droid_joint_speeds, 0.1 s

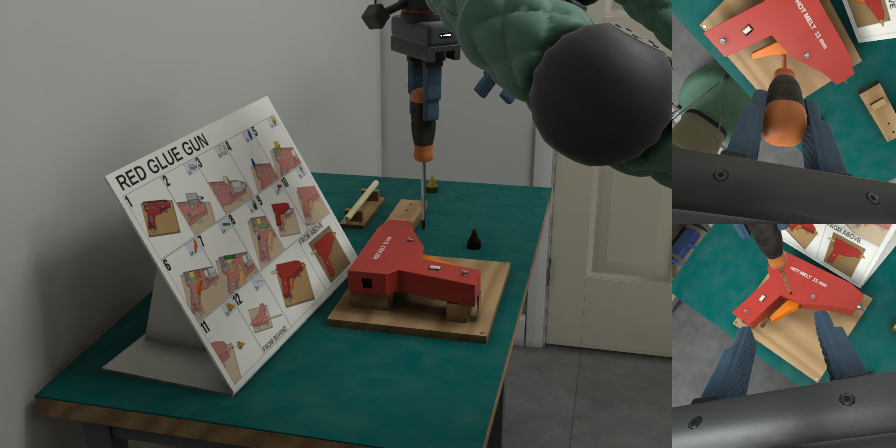R joints 130 44 -97 135 -94 58 -115, 563 0 290, 55 45 -70, 60 -80 -5, 50. L joints 119 37 -91 108 -64 98 -75, 660 78 282, 0 1 -100, 53 -85 -1, 28. Torso joints 447. Base. Camera 574 1326 594, 16 -92 -36, -99 -16 -3

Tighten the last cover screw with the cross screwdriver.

[0.01, 0.00, 0.01, -0.01, 0.02, 0.00, -0.01, 0.54, 0.21, 0.07, -0.22, 0.06, 0.14, -0.10, 1.65, 0.85, -0.010, 0.000, 0.000, 0.00]
